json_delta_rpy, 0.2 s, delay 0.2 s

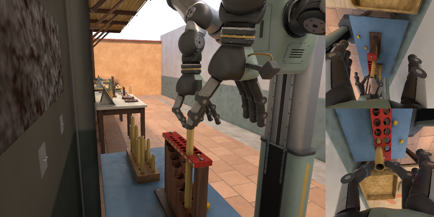R 447 139 397, -1 1 -100, -100 1 1, 19, tips 0 -19 145, 23 82 143, 0 17 146, -23 83 143. L 476 356 461, -1 -17 -99, 100 -1 -1, 126, tips 0 76 145, 23 -74 147, 0 -74 147, -23 -74 147. Base. Camera 728 721 567, -30 -93 -20, -95 31 0

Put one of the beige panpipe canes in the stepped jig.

{"right": {"position": {"x": -0.3, "y": -0.2, "z": -10.6}, "grip": 0.03}}
